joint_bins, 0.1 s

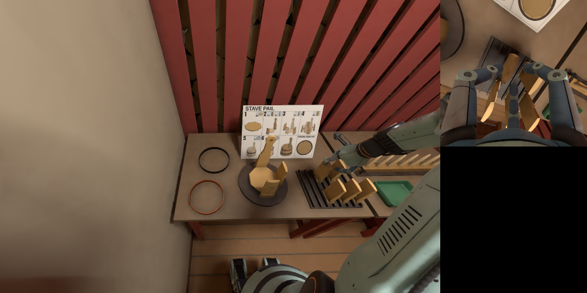R joints 41 21 108 31 36 25, 416 -301 155, 31 3 -95, 1 -100 -2, 41, tips 0 -29 146, 24 14 146, -25 15 147. Torso joints 273. Base. Camera 51 209 700, 65 -1 -76, -2 -100 0

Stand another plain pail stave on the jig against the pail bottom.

128 130 128 130 126 126 58 128 128 128 128 128 128 128 128 128 128 128 128 128
